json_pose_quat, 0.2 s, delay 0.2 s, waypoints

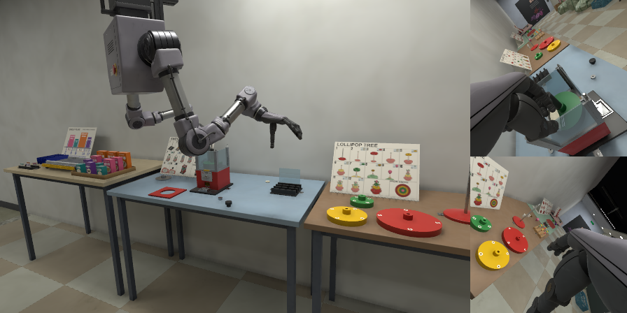R 480 -353 354, 5 -38 -92, 70 -64 30, 96, tips 15 -12 123, 26 105 124, 5 106 125, -16 106 122, -40 102 103. L 437 350 267, 1 -4 -100, -50 87 -5, 14, tips 15 -32 124, 22 -61 126, 5 -61 125, -11 -40 66, -27 -37 59. Base. Camera -300 -1203 524, 52 83 -20, 84 -54 -4
{"right": {"position": [0.480, -0.353, 0.354], "rotation": [0.190, 0.905, 0.376, -0.053], "gripper": 0.096, "thumb": [0.015, -0.012, 0.123], "index": [0.026, 0.105, 0.124], "middle": [0.005, 0.106, 0.125], "ring": [-0.016, 0.106, 0.122], "little": [-0.040, 0.102, 0.103]}, "left": {"position": [0.437, 0.350, 0.267], "rotation": [0.001, -0.256, 0.966, -0.023], "gripper": 0.014, "thumb": [0.015, -0.032, 0.124], "index": [0.022, -0.061, 0.126], "middle": [0.005, -0.061, 0.125], "ring": [-0.011, -0.040, 0.066], "little": [-0.027, -0.037, 0.059]}, "base": [0.000, 0.000, 0.000]}

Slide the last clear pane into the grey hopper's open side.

{"right": {"position": [0.480, -0.354, 0.354]}, "left": {"position": [0.437, 0.350, 0.275], "rotation": [0.006, -0.252, 0.967, -0.025], "index": [0.022, -0.062, 0.126], "middle": [0.005, -0.062, 0.125]}}
